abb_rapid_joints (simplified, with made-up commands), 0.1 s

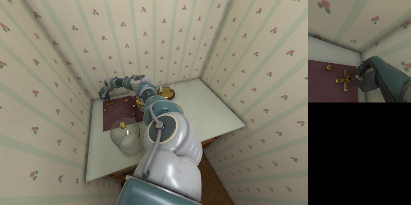R joints 59 55 -76 41 102 -32 -33, 637 -531 54, 2 -12 -99, 99 10 1, 11, tips 15 33 124, 24 60 125, 6 59 125, -10 43 56, -22 42 51. Torso joints 815. Base. Head -73 49. Camera 78 -81 694, 20 -63 -75, -95 -30 0
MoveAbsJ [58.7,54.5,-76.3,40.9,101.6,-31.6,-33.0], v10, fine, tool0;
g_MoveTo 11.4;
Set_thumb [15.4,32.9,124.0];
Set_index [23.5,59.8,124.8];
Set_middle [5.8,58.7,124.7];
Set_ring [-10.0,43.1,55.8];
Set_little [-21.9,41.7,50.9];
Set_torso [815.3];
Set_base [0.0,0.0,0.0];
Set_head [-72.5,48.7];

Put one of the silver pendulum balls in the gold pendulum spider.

MoveAbsJ [58.0,53.9,-75.4,39.7,102.7,-31.6,-34.3], v50, fine, tool0;
g_MoveTo 0.0;
Set_thumb [14.7,40.0,122.0];
Set_index [23.2,55.8,124.0];
Set_middle [5.8,54.0,122.5];
Set_ring [-10.2,43.4,55.7];
Set_little [-21.5,41.7,50.8];
